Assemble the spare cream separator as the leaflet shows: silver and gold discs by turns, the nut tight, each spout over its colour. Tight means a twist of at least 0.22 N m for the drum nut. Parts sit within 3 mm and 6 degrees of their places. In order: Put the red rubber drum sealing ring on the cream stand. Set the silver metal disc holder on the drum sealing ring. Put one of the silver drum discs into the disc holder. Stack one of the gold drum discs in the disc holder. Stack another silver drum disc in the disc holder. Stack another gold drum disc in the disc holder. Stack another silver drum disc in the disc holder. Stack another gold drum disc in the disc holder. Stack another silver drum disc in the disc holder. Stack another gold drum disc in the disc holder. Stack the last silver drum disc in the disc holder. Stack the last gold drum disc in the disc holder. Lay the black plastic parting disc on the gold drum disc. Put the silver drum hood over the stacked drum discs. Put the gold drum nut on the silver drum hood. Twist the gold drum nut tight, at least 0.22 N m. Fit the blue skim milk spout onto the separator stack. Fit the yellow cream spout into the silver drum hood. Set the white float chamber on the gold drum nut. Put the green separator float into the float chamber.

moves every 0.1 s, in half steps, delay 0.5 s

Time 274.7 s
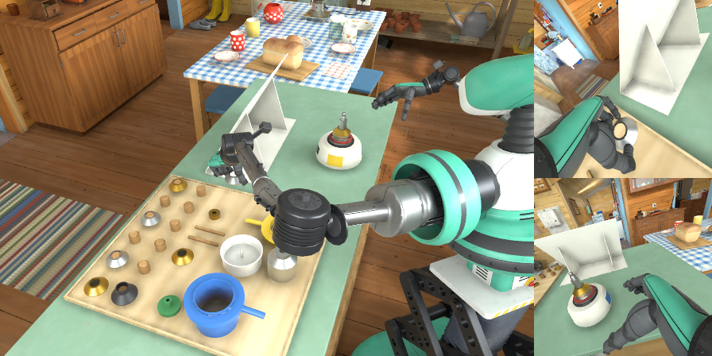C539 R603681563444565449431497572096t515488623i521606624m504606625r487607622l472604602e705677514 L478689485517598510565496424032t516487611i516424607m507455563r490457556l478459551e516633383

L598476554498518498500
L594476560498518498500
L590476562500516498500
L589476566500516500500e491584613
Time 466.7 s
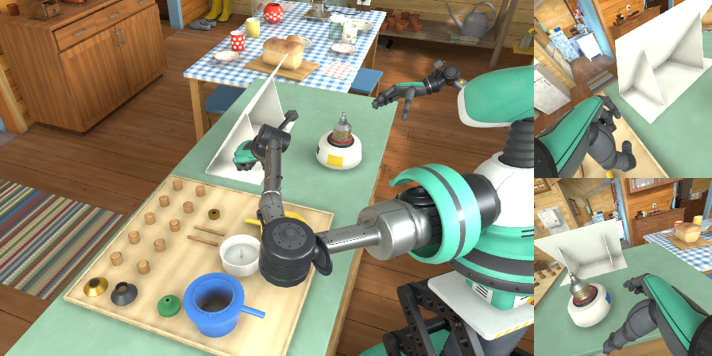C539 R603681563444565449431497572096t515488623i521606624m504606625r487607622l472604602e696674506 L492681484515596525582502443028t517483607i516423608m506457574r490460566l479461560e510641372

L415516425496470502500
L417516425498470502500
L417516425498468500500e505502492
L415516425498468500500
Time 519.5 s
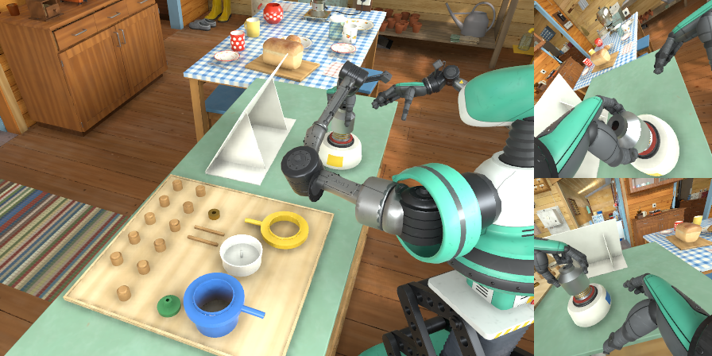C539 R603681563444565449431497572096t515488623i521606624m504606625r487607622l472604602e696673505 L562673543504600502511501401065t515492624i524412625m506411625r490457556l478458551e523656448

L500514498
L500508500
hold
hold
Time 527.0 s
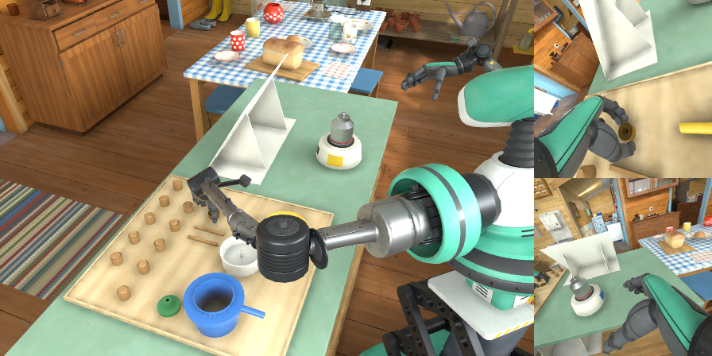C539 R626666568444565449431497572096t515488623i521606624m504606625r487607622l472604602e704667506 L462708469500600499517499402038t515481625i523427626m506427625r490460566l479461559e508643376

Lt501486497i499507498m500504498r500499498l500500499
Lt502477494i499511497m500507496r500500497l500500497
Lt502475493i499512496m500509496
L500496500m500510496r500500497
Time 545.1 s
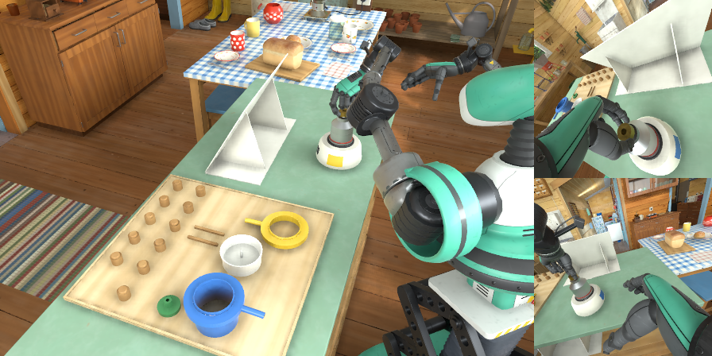C539 R626666568444565449431497572096t515488623i521606624m504606625r487607622l472604602e704667505 L562668544500600501598500522028t516476625i524434625m506432626r490460566l478461559e563625469

L496500500500614500500t499482495i500506499m499508497r500500497l500500498
L496500500500614498500r500500497l500500498
L496500500500612498500t499481494i499507498m500510497l500499498e445534454
L494500502502608498500r500499497l500499498
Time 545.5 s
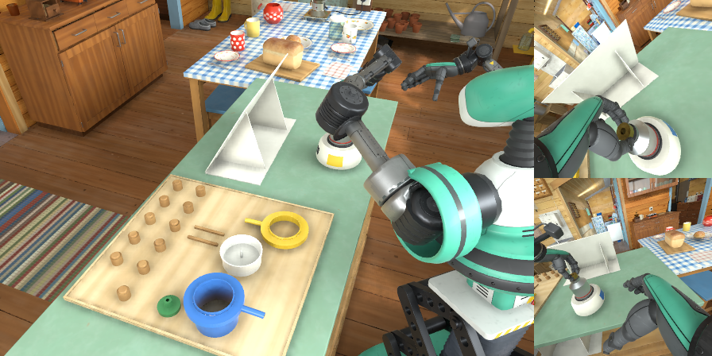C539 R626666568444565449431497572096t515488623i521606624m504606625r487607622l472604602e704667506 L563668544501600500587499451027t517474624i523433624m506432625r490460563l479461556e543620459

L494500502502606498500
L494500502500606498500t498481494l500499498
L494500504500610498500r499499499
L494500504500612498500
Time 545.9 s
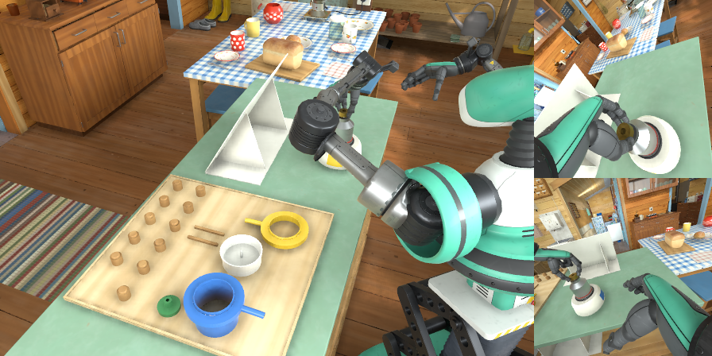C539 R626666568444565449431497572096t515488623i521606624m504606625r487607622l472604602e704667506 L563668544500600499526499403025t517474624i524435625m506432624r490460559l479460554e526625448

L496500504500606498500
L496502506500596498500t495480494r500498499e577504571
L496500506500584498500
L498500506500554498500
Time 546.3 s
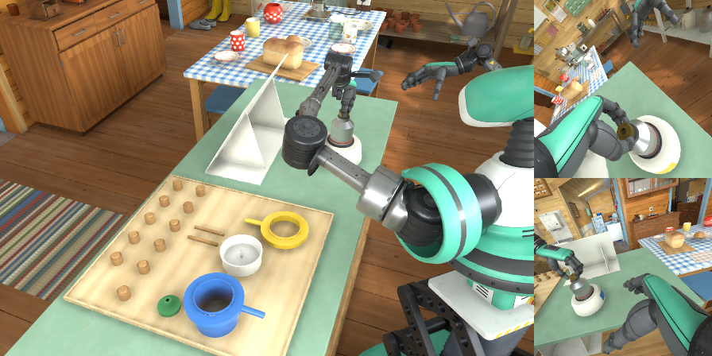C539 R626666568444565449431497572096t515488623i521606624m504606625r487607622l472604602e704667506 L563668543499600499452499412025t517474624i523435624m506433625r491459557l478459552e521633445

hold
hold
L500500504500500500500t493481494i499507498
hold
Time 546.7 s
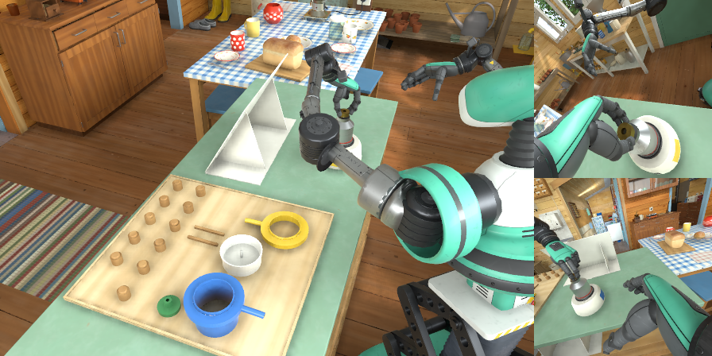C539 R626666568444565449431497572096t515488623i521606624m504606625r487607622l472604602e704667506 L562668543499600499406499466025t518474624i523434624m507433625r490457556l478459551e531638456

hold
L500500506500496500500t495486496i499505499m500507498
L500500506500492500500t498495499i500502500m500502500
L500500506500486500500t500501500i500499500m500499500
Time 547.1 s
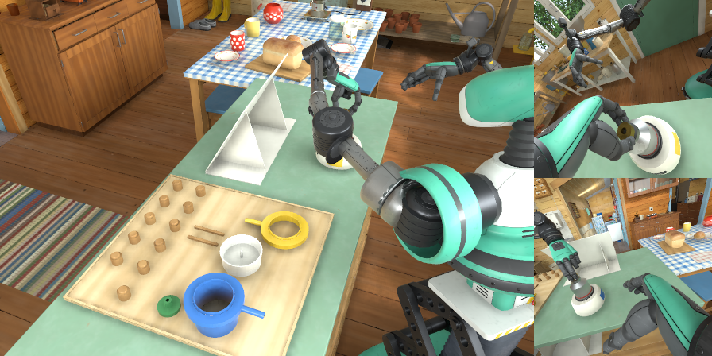C539 R626666568444565449431497572096t515488623i521606624m504606625r487607622l472604602e704667506 L562668543500600500402500482025t518474624i523434624m507432625r490457556l478459551e540637462

L500502506500476500500t500501500i500498500m500499500
L500502506500446500500t500501500i499498500m500498500
L498502502500414500500t499501500i500498500m500497500e424496437
L500500498500396498500t499502500i500496500m500496500
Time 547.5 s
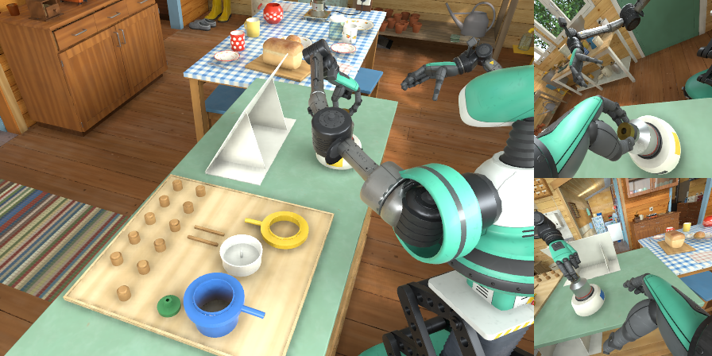C539 R626666568444565449431497572096t515488623i521606624m504606625r487607622l472604602e704667506 L562668543500600500402500481026t517474624i524434625m507432625r490457556l478459551e539637462

L502498498502392498500i500497500
L504498500502392500500m500498500e471458456
L502498500502392500500t499501500i500499500r500502502l500501501
L500498500500390500500i500498500m500499500r500501504l500501503
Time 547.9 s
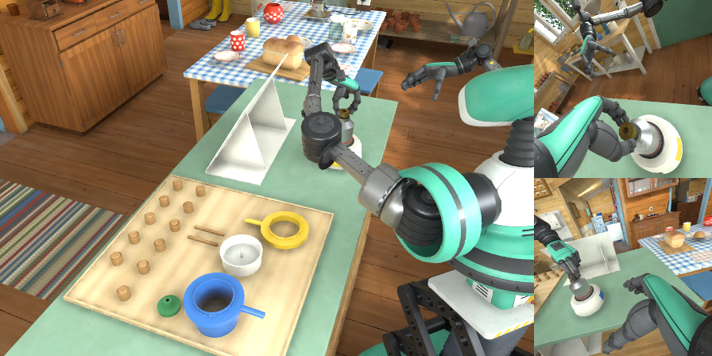C539 R626666569444565449431497572096t515488623i521606624m504606625r487607622l472604602e704667506 L562668544499600499411499455032t518478624i524432625m507431625r490457556l478459551e533638458

L500498500500388500500t498501500e527450514
L500498502500386500500r500501503l501501506
L500498502500386502500r500503504
L500498500500384502500r500502504e576472559
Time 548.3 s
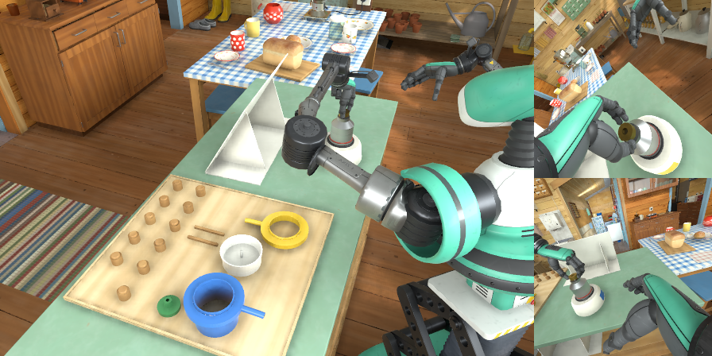C539 R626666568444565449431497572096t515488623i521606624m504606625r487607622l472604602e704667506 L562668544500600499458499409036t518479624i524428625m507427625r490457556l478459551e522633446

L500498500500384502500i500499500r500501503l500500502
L498496500498384502500r500500502e596494564
L500500498498386502500r500500502l500500501
L502498498498394502500
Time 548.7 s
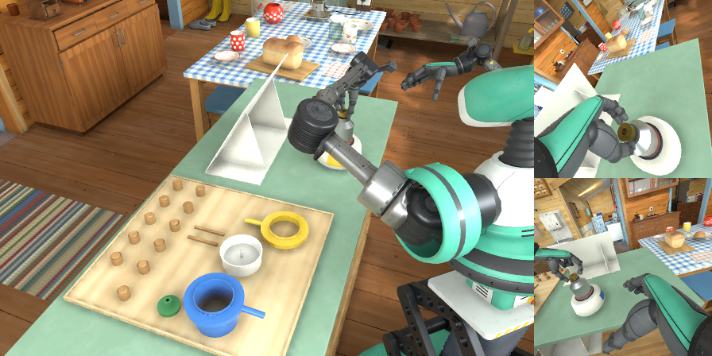C539 R626666568444565449431497572096t515488623i521606624m504606625r487607622l472604602e704667506 L562668544502600500544499410039t516480624i524427625m507426625r490459560l478460556e526623447

L504500496498408502500t499500500
L502500496498420500500r500499501
L502500496498442500500e586524528
L502500498498472500500
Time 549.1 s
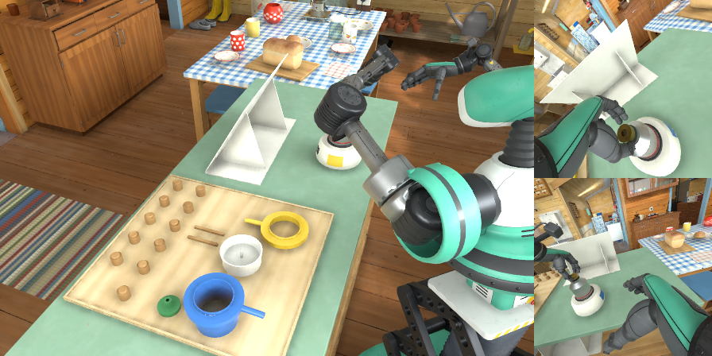C539 R626666568444565449431497572096t515488623i521606624m504606625r487607622l472604602e704667506 L562668544501600501595499470040t516480624i524426625m507426625r490460564l478461559e542620459

hold
L500500498
Li500499500
Lt500494500i500505500m499506500
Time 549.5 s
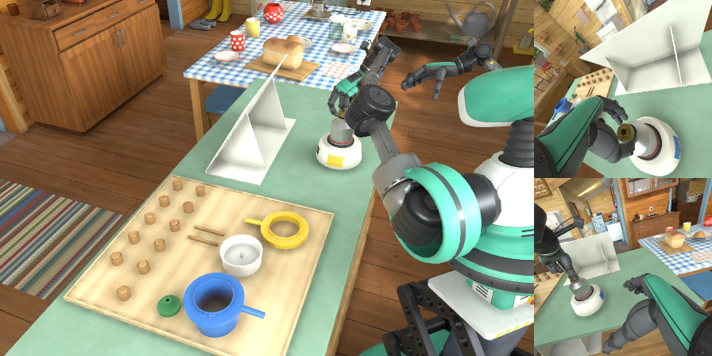C539 R626666568444565449431497572096t515488623i521606624m504606625r487607622l472604602e704667506 L562668544501600501595499532040t515481624i524426625m507426625r490460566l478461559e561626469

L502498498500502500500t500488500i500511500m499512500
L502498498500512500500
L500500500500524500500t500500499i500503501m500501500
L500500500500550500500t500492497i499499499m500504497r500500499l500500499
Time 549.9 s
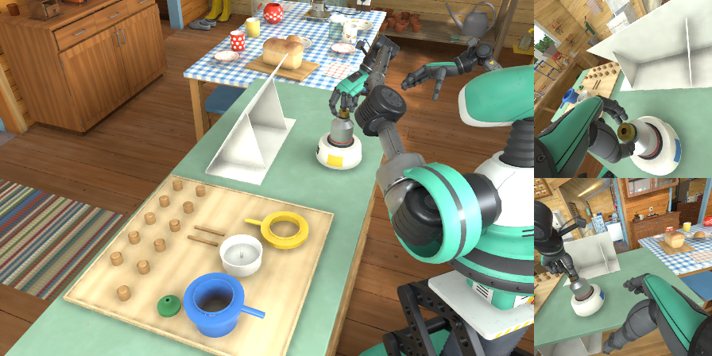C539 R626666568444565449431497572096t515488623i521606624m504606625r487607622l472604602e704667506 L562668544500600500592500538040t515481624i524426625m507426625r490460566l478461559e568627470

L500502500500578500500t501484495i499503498m500507496r500500497l500500497
L500500498500598498500t501479494i499507498m500510496l501500497
L498498498500606498500i499507498r500500497
L498500498500610498500t500480494i499507498m500511496r500500497l501499498
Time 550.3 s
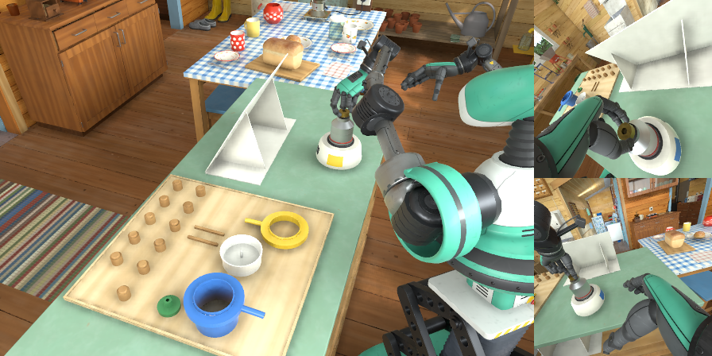C539 R626666568444565449431497572096t515488623i521606624m504606625r487607622l472604602e704667506 L562668544500600501594500533027t515475625i524433625m506432627r490460566l478461559e566626470

L498500500500612500500t499480494l501499498
L498500500500614500500r500500497l500500498
L498500500500614498500r500500497l500500498
L496500500500612498500e441534454
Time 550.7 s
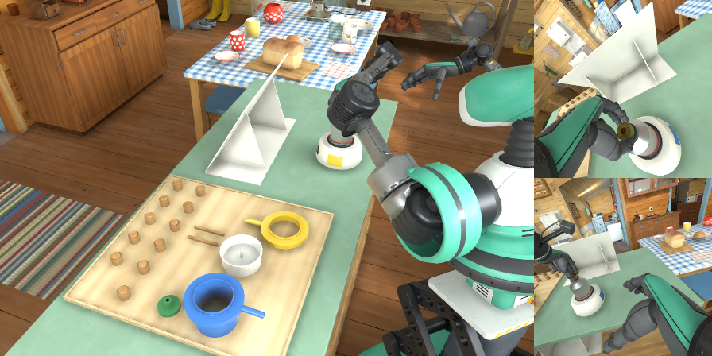C539 R626666568444565449431497572096t515488623i521606624m504606625r487607622l472604602e704667506 L562668544500600500597500477026t517474624i524433625m506432625r490460563l479461557e550621463

L496500500500610498500t498480494r500499497l500499498
L496500502500608498500
L496500502500608498500
L496502502500608498500i499505499r499499499l500499499e507542522
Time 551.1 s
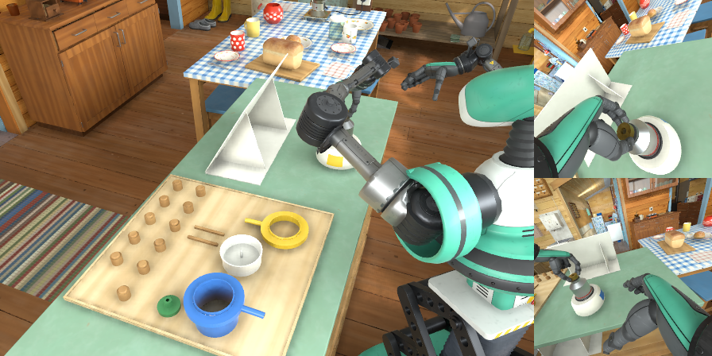C539 R626666568444565449431497572096t515488623i521606624m504606625r487607622l472604602e704667506 L563668544500600500551500414025t517474624i524434624m506433625r490460560l479460554e531622451

L496502504500610498500
L496500504500608498500
L498502504500600496500t497480494r500498499
L498502506500592498500
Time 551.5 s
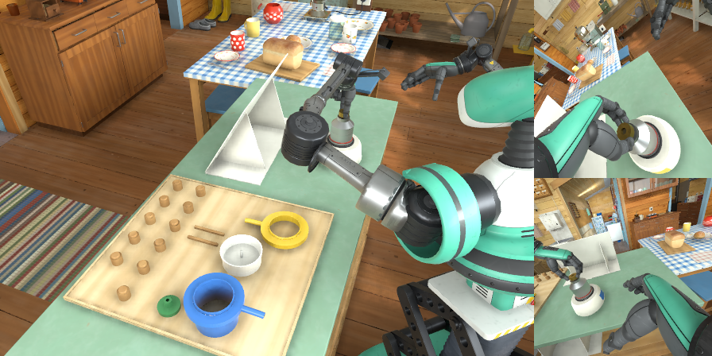C539 R626666568444565449431497572096t515488623i521606624m504606625r487607622l472604602e704667506 L563668543500600499476499403026t516474624i524434624m506433625r490459557l479459552e521630444

L500502504500568498500
L500500504498534498500
Lt495480494i499507498
hold
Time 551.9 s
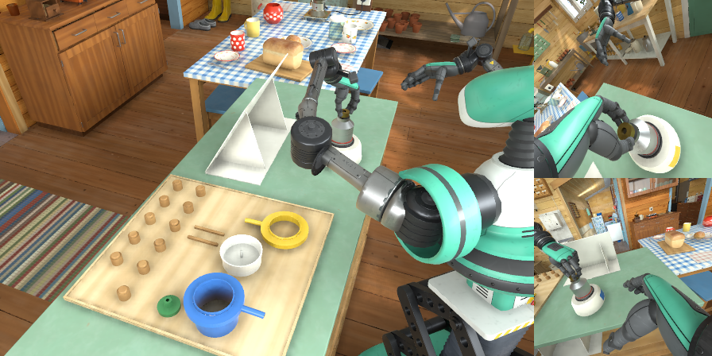C539 R626666568444565449431497572096t515488623i521606624m504606625r487607622l472604602e704667506 L562668543499600499416499446026t517474624i524433625m506433625r490458556l478458551e526637452

Lt496482495m500510497
L502502504500498500500t497491498i499503500m500505499
L502502504500494500500t501500500i500499500m499500500
L500502504500488500500t500501500m500499500
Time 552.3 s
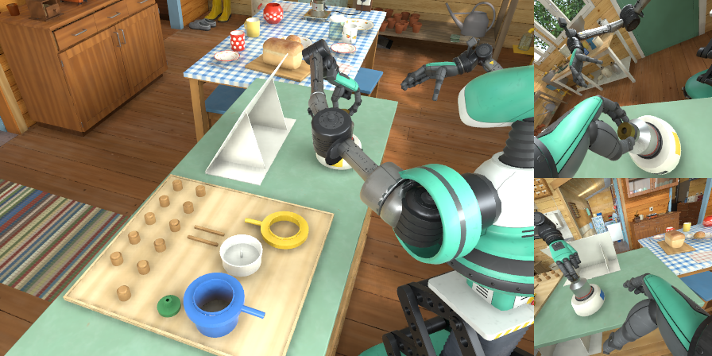C539 R626666568444565449431497572096t515488623i521606624m504606625r487607622l472604602e704667506 L562668543500600499402500482026t518474624i524433625m506433625r490457556l478458551e539638462

L500502504500482500500t500501500i500498500m500498500e479496485
L500502504500458500500t499501500i500498500m500497500
L500500500500426500500t499502500i500496500m500496500
L500500498500402500500t498503500i500496500m500495500r500500503l500500502e423492431
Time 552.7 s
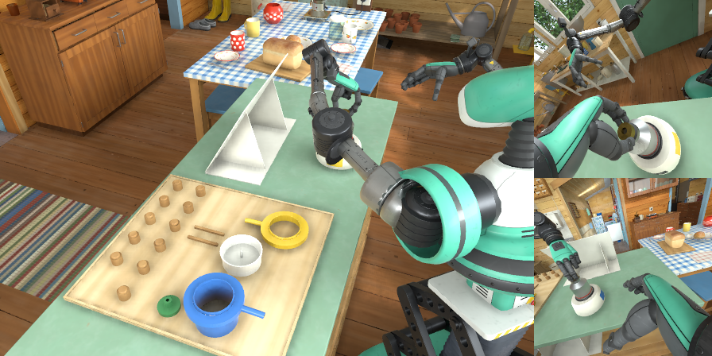C539 R626666568444565449431497572096t515488623i521606624m504606625r487607622l472604602e704667506 L562668543500600500402500482027t518475624i524433625m507433625r490457556l478458551e540638463

L500498498502394500500t497503500r500502506l500501504
L502498498502392500500i500498501r500504505
L502498498502394498500r500502505l501502505e480458463
L502498500502396500500i500499500r500499503
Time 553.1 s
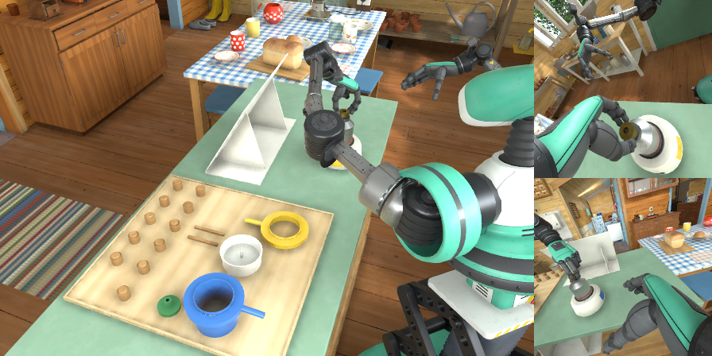C539 R626666569444565449431497572096t515488623i521606624m504606625r487607622l472604602e704667506 L562669544499600499408499460033t518478625i524431625m506430625r490457556l478458551e535637459

L500498500502392500500r500499503l500500502
L500498500500388500500r500500502l500500502e536454526
L500498502500386500500
L500496502500384502500r500501501e572460553
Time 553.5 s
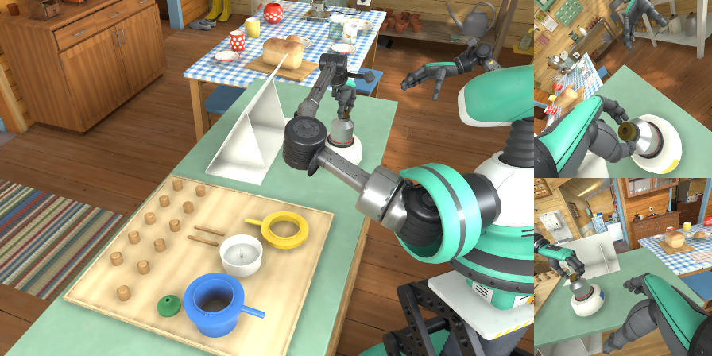C539 R626666568444565449431497572096t515488623i521606624m504606625r487607622l472604602e704667506 L562669544500600499459499409040t515481625i524427626m506426625r490460561l478459555e522634446

L500498500500384502500
L500496500498384502500l500501501
L500498500498384502500e601506568
L502500498498388502500
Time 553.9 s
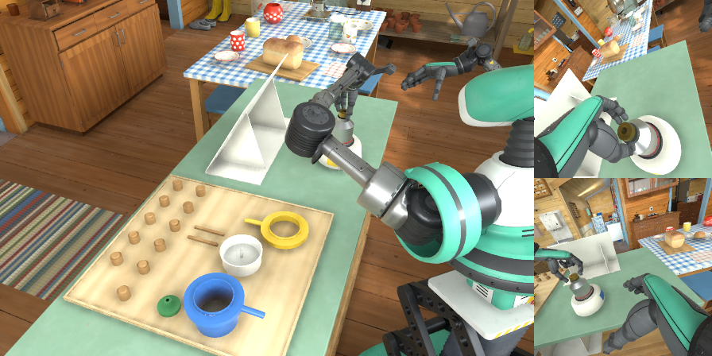C539 R626666568444565449431497572096t515488623i521606624m504606625r487607622l472604602e704667506 L562669544502600500534499406040t515481625i524426625m506426625r490459565l478460558e524625446

L504498496498400502500
L504500498498414500500
L502500498498430500500l501500500e597530536
L502502496498458500500
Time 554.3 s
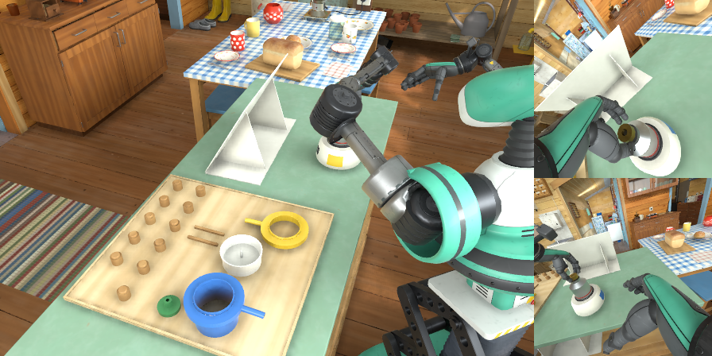C539 R626666568444565449431497572096t515488623i521606624m504606625r487607622l472604602e704667506 L562668544502600501592499460040t515481625i524426625m506426625r490460566l478461560e539620457

L502498498
hold
hold
L500500498500502500500t500495500i500504500m500504500
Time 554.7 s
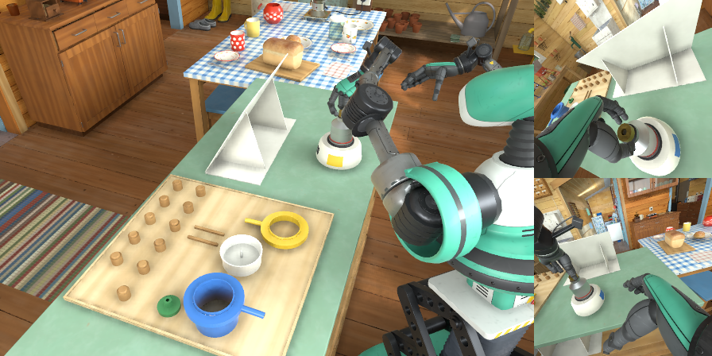C539 R626666568444565449431497572096t515488623i521606624m504606625r487607622l472604602e704667506 L562668544500600501596499527040t515481625i524426625m506426625r490460566l478461560e559625468

L500500500500504500500t500490500i500509500m500510500
L500500500500516500500t500488500i500511500m500512500
L500498500500532500500t500495499i499502500m500502499l500500499
L500500500500562500500t501488496i499502498m500504497r500500498l500500498
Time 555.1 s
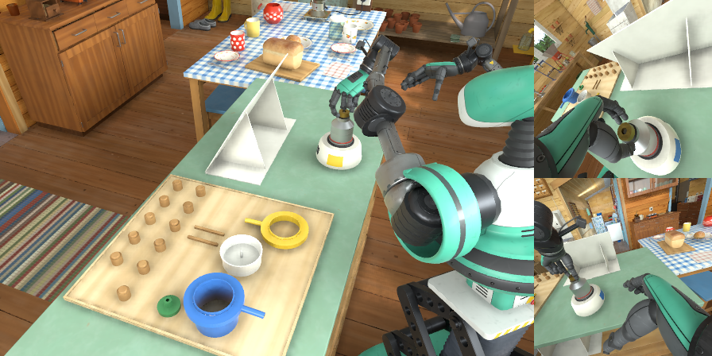C539 R626666568444565449431497572096t515488623i521606624m504606625r487607622l472604602e704667506 L562668544500600501592500538040t515481625i524426625m506426625r490460566l479461560e568627471

L500500500500588498500t501480493i498506497m500508495r500500497l501500497
L498498498500604498500t501480494i499508498r500500497
L498498498500610498500t500480494i499509498m500510497r500500497l501500497
L498498498500612500500r500500497
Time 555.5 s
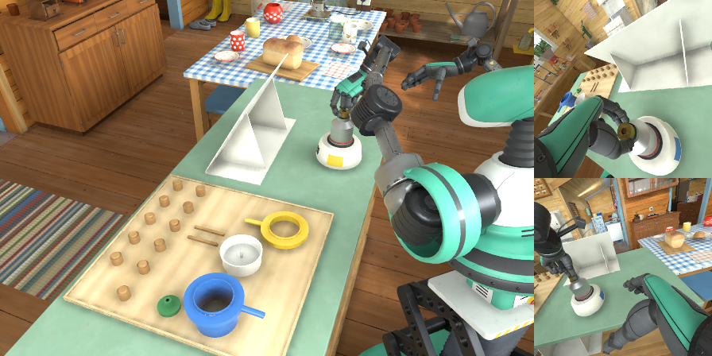C539 R626666568444565449431497572096t515488623i521606624m504606625r487607622l472604602e704667506 L562669544500600501595500531027t515475625i524433626m506432626r490460566l479461560e565627470

L498498500500612500500i499508498r500500497l500500498
L498500500500612498500r500500497l500500498e420520439
L496500500500612498500
L496500500500612498500r500499498l500499498
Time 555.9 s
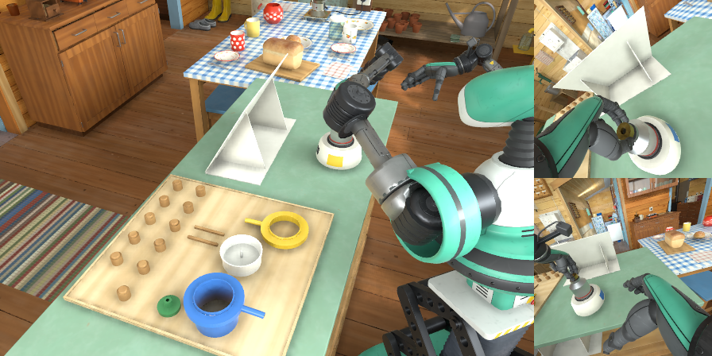C539 R626666568444565449431497572096t515488623i521606624m504606625r487607622l472604602e704667506 L562669544501600500595500469026t516473624i523433625m506432624r490460563l479461557e547621462

L496500500500610498500
L496500502500608498500e479540489
L496500502502608498500t499480494r499499499l500499499
L496500504502608498500
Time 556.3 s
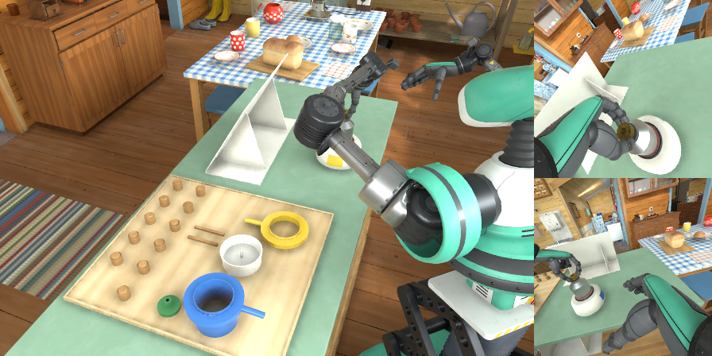C539 R626666568444565449431497572096t515488623i521606624m504606625r487607622l472604602e704667506 L563669544500600499545499411026t516474624i523434625m507432625r490460559l479461554e529623450

L496502504500610498500
L498502504500606498500t498479494i499507498r500499499l500499499
L498500504500598498500
L498500504498586498500
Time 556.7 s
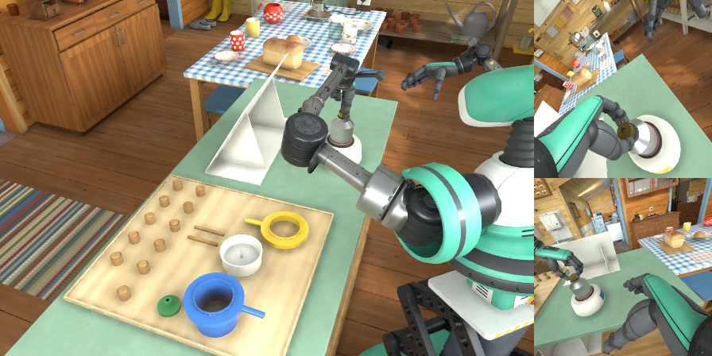C539 R626666568444565449431497572096t515488623i521606624m504606625r487607622l472604602e704667506 L562669543499600499469499405026t517474624i523434625m507433625r491459558l479460553e521631444

L500500504498554498500t496480494r500499499
hold
L500500504500504500500
hold
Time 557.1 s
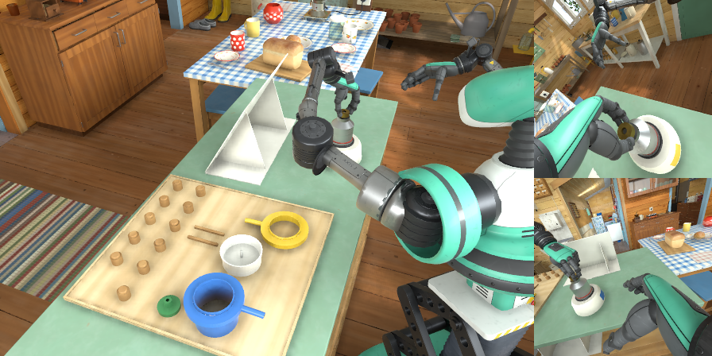C539 R626666568444565449431497572096t515488623i521606624m504606625r487607622l472604602e704667506 L562669543499600500412499452026t517474624i524434625m507433625r490458557l478459551e527638453

Lt495480494i499508498
Lt496485496i499506499m499507498
L502500504500496500500t498495499i500502500m500502500
L502500504500492500500t500501500i500499500m500499500
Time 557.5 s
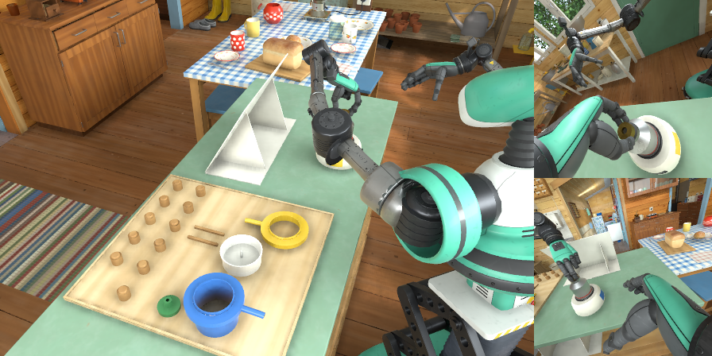C539 R626666568444565449431497572096t515488623i521606624m504606625r487607622l472604602e704667506 L562669543500600500402500482026t518474624i524433625m507432625r490457556l478458551e540638462

L500502504500486500500t500501500i500498500m500499500e483496491
L500502504500476500500t500501500i500498500m500498500
L500500502500446500500t499501500i500497500m500497500
L500500500500414500500t499504500i500495500m500495500r500501501l500501501
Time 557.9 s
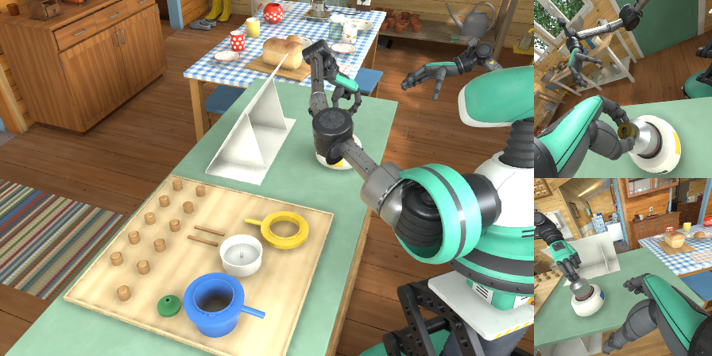C539 R626666568444565449431497572096t515488623i521606624m504606625r487607622l472604602e704667506 L562669543500600500402500482026t518474624i524433625m506432625r490457556l478458551e540638463

L500500496500398498500t498504499i500496500r500503503e427482429
L500498496502394498500t498503499r500502506l501502505
L500498498502392500500t498501500l501501504
L502498500502394500500r500500503l501502504
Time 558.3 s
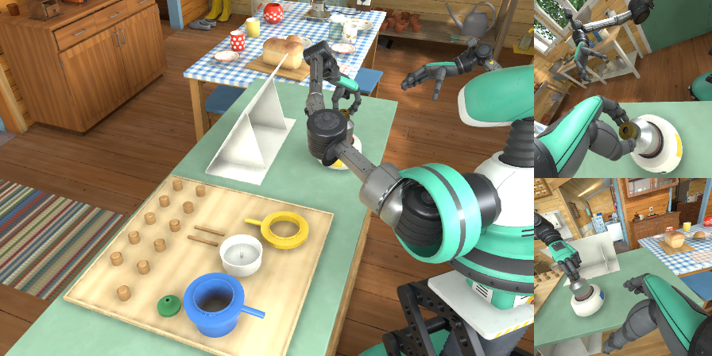C539 R626666569444565449431497572096t515488623i521606624m504606625r487607622l472604602e704667506 L562669544499600500405499469032t518477625i524431625m507431625r490457556l478458551e536637460

L502498500502394500500i500499500r500500502l501501503
L500498500500390500500r500500502e527448514
L500498500500386500500r500500502l500500502
L500498502500386502500r500500502
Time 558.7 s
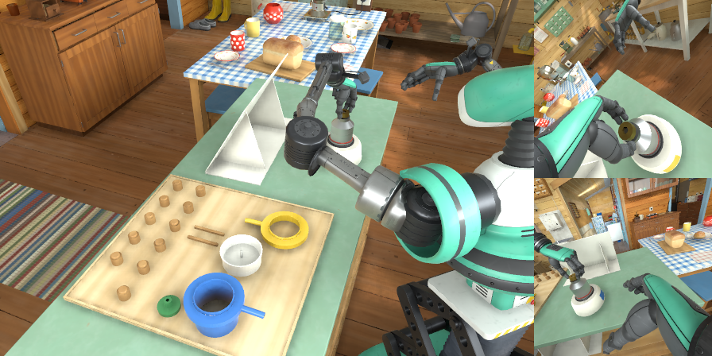C539 R626666568444565449431497572096t515488623i521606624m504606625r487607622l472604602e704667506 L562669544500600499449499414040t516481624i524426625m507426625r490460560l478460554e523635447

L500498502500386504500r500500502l500500501e574472557
L500498500500384502500r500500502l500499501
L500496500500384502500
L500498498498384502500e605508567
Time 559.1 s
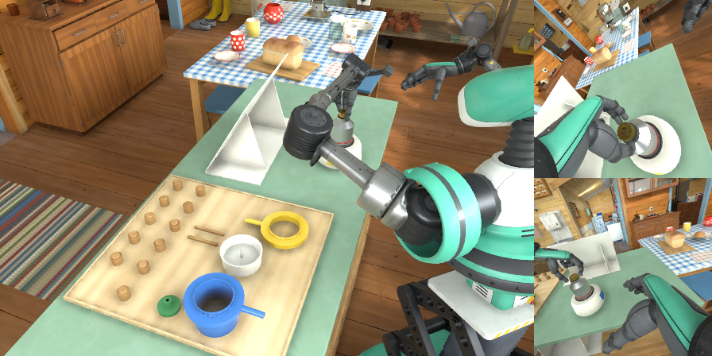C539 R626666568444565449431497572096t515488623i521606624m504606625r487607622l472604602e704667506 L562669544501600499523499403040t516481625i524426625m507426625r490460563l479462558e523626445

L502498498496392502500
L504498498498406502500
L502502498498416500500
L502500498498440500500
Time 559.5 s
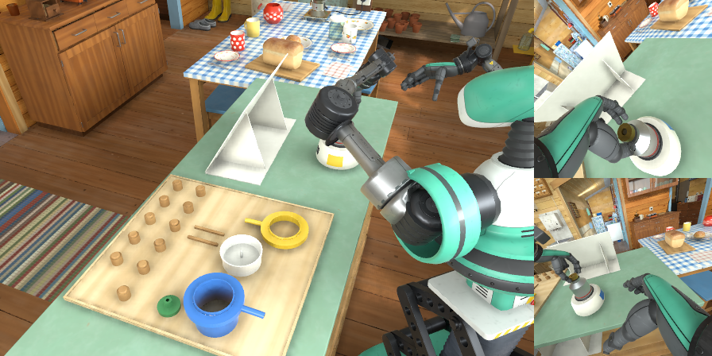C539 R626666568444565449431497572096t515488623i521606624m504606625r487607622l472604602e704668506 L562669544502600502586499449040t516481625i524425625m507426625r490460566l479461559e536620455

L502500496498472500500e547510513
hold
hold
Lt499499500
